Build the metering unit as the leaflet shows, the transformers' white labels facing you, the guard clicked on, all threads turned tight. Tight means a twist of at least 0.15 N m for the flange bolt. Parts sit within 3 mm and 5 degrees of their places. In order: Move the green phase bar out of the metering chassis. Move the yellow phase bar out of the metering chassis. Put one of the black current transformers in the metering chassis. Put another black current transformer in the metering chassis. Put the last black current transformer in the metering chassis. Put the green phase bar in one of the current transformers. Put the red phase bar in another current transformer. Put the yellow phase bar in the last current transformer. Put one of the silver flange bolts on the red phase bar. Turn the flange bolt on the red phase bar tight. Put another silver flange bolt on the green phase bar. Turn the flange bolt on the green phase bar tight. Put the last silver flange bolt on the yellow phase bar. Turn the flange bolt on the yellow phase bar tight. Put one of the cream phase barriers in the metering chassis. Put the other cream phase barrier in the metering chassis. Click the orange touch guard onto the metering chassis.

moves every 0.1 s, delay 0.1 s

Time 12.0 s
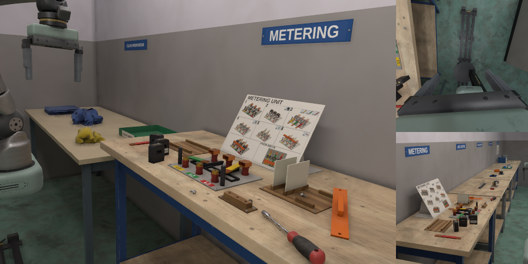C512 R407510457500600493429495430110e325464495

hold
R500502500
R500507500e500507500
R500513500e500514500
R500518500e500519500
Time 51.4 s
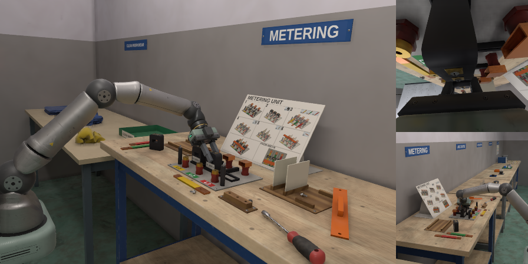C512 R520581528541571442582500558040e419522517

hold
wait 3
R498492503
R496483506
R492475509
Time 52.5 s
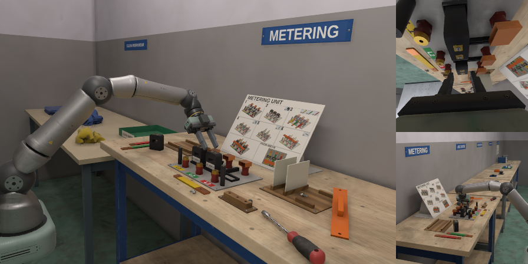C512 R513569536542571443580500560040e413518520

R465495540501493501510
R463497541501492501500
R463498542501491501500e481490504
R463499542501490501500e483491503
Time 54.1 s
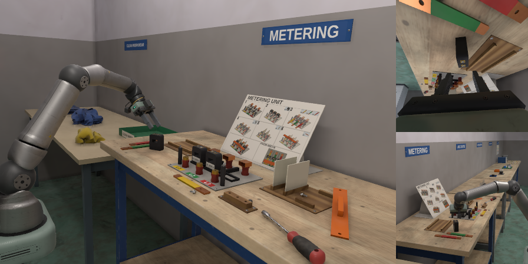C512 R454566603559575471544500590050e390512535

R499500501
R500500500
hold
hold
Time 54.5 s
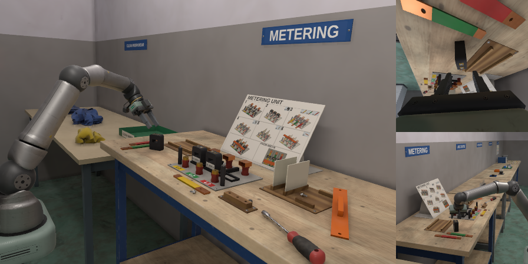C512 R453567604559576471544500590050e390512536

hold
R503507498
R506514497
R507519497
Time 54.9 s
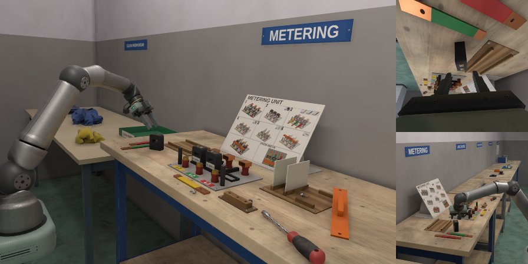C512 R454570603559575471544500590050e390513536

R507521497500499500500
R507521496
R507517497
R505513498
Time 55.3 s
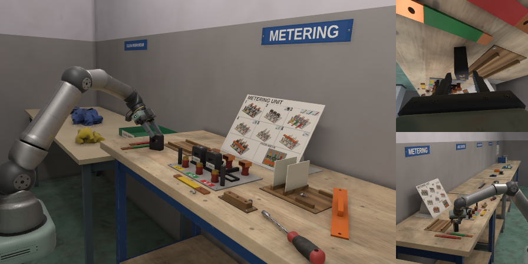C512 R457578602559575472543500590050e392513536

R503510498
R503508498
R503507499
hold
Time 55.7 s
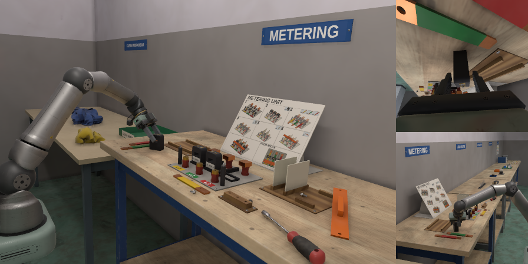C512 R459582601559575472543500590050e393514536

R500501500
R500500500500500500460
R500500500500500500460
R500500500500500500460
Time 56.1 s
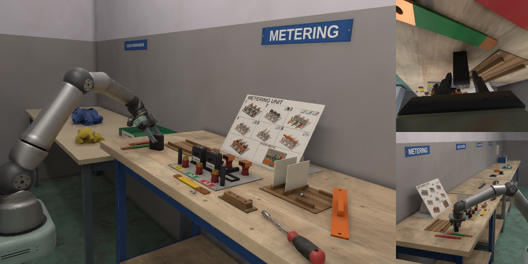C512 R459583601559575472543500590030e393514536

R500500500500500500490
R500500500500500500490
R500500500500500500490
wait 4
R500491500
R501482500500499500500
R505473497500492500500
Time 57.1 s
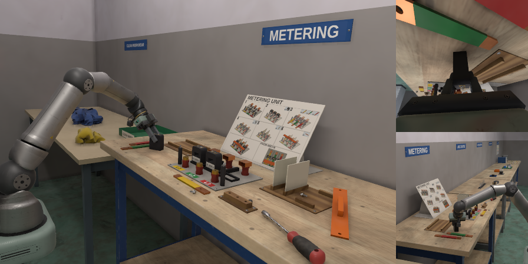C512 R459580601559576472543500590030e393514536

R511469493500483500500
R516469491500472500500
R517472491500464500500
R516476492500461500500
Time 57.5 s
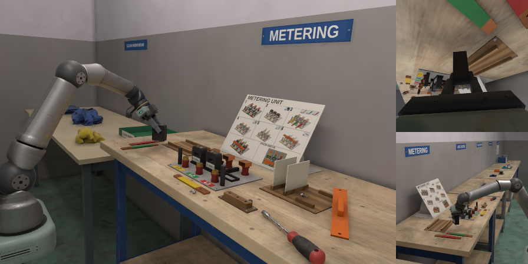C512 R463569599564576488519500598030e389507525

R513478494500460500500
R511480495500462500500
R509481495500465500500e499495470
R509482495500466500500
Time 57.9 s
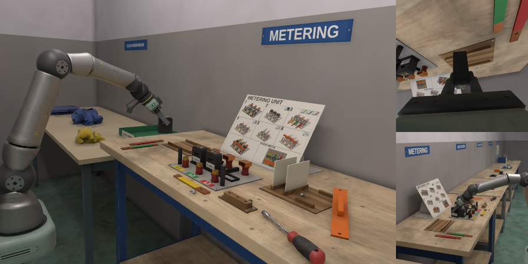C512 R470559596558576529455500589030e384499505

R509483494501467500500
R508483495501467500500
R509481493500464500500
R510477491500462501500e548519472
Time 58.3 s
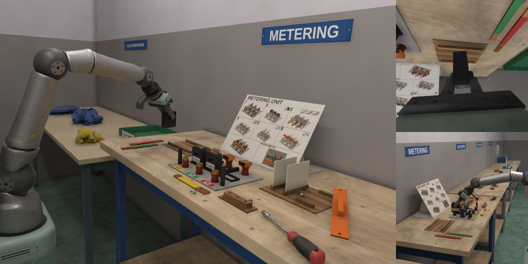C512 R473551593537576554417501556030e393502494

R510477489501466501500
R510480489501472501500
R507484492501480500500
R506489493501488500500
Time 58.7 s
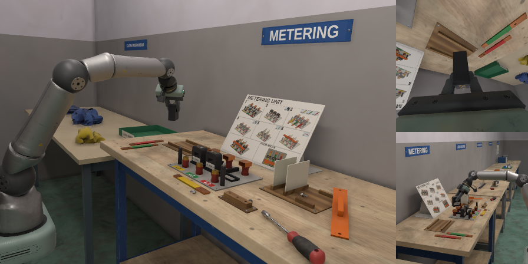C512 R478542589508576565401500512030e410511488

R502494496500494500500
hold
hold
R500499500
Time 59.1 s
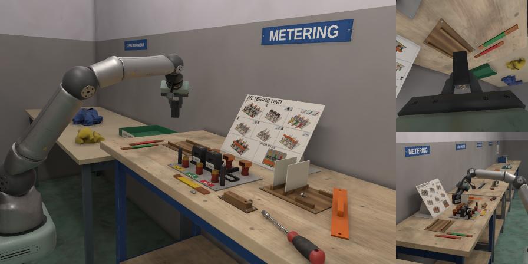C512 R479540587503576565400500504030e413512488

hold
B500494500
B500483500
B500471500
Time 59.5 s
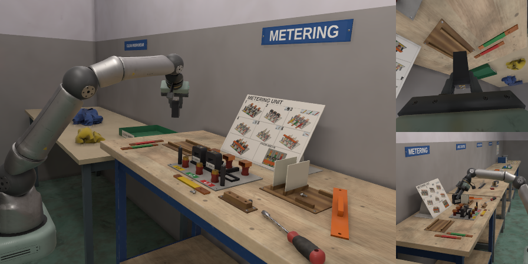C512 R479540586503576565400500504030e413512487

B500461500
B501453500
B501446500
B499440500
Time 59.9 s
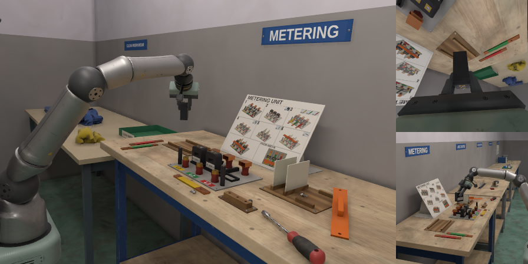C512 R491540571503576565400500504030e423512474

R500499499 B499437500
B501435500
B501436500
B500439500
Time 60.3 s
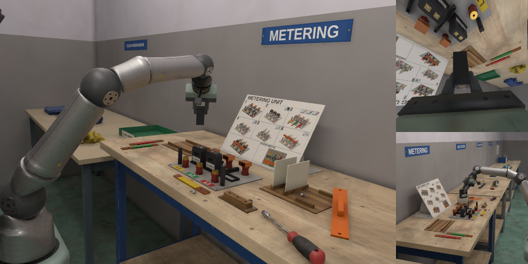C512 R509540545502576565400500504030e443512446

B500443500
B500449500
B500457500
B500467500
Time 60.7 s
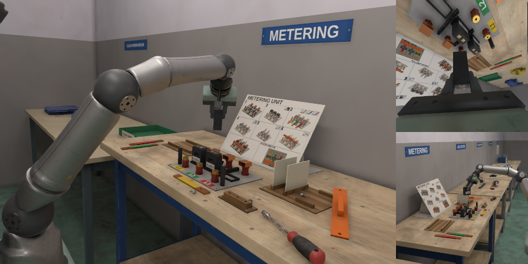C512 R522540526502576565400500504030e456512427

B500478500
B500488500
hold
hold
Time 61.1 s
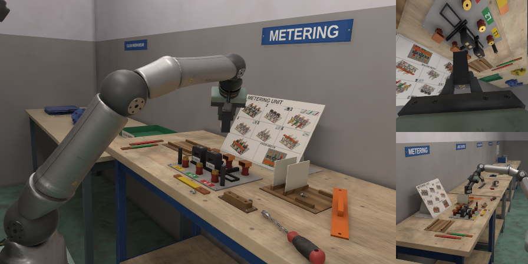C512 R526540521502576565400500504030e460512421

hold
hold
hold
R501508498500497500500
R502518496500493500500
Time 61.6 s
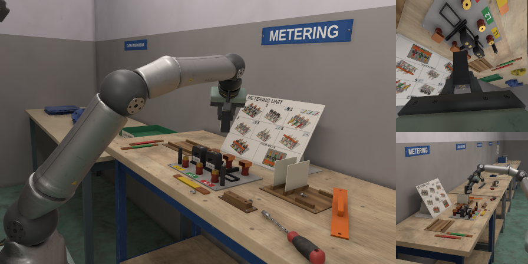C512 R526540521503576565400500504030e460512422

R504530494500486500500
R504539492500479500500
R506547490500473501500
R506549490501470500500
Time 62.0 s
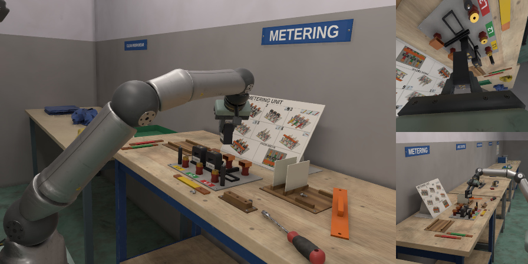C512 R528556518486576563403500478030e473524419

R505545491501474500500
R504537491500481500500
R503525494500488500500
R503517496500493500500
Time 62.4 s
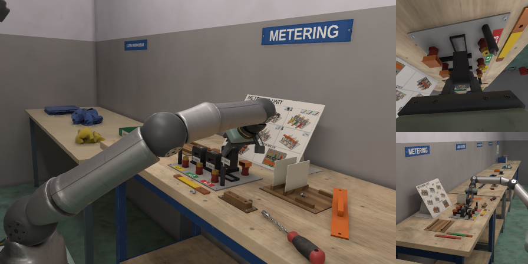C512 R530573515465575556415500447030e483535422

R501508498
hold
hold
hold
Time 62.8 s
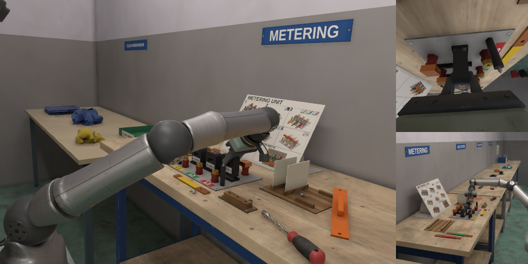C512 R530577514462575554419500442030e485539423

R500502500
R499504500
R499506499
R500506499
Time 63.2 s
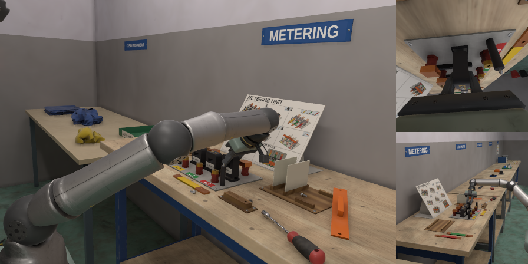C512 R530579514462575554419500442030e485539422

R500505500499500500500
R500504500
hold
hold
